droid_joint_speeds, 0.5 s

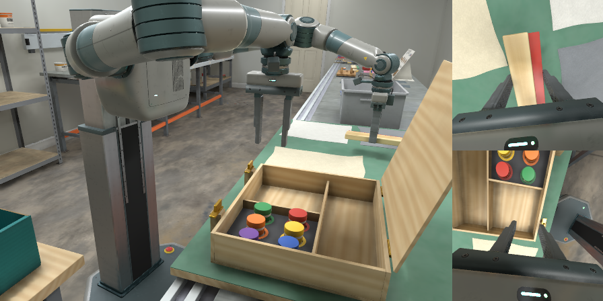R joints 101 27 -93 116 -81 87 -11, 504 -66 177, 0 -1 -100, -98 -18 0, 55. L joints 103 49 -121 73 -75 72 22, 691 466 70, 0 0 -100, -5 100 0, 72. Torso joints 672. Base. Camera 809 -828 447, -46 82 -35, 87 50 1

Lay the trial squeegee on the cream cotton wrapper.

[0.00, 0.00, 0.00, 0.00, 0.00, 0.00, 0.00, 0.57, 0.10, 0.07, 0.04, 0.42, -0.11, 0.04, -0.27, 0.49, 0.000, 0.000, 0.000, 0.000]
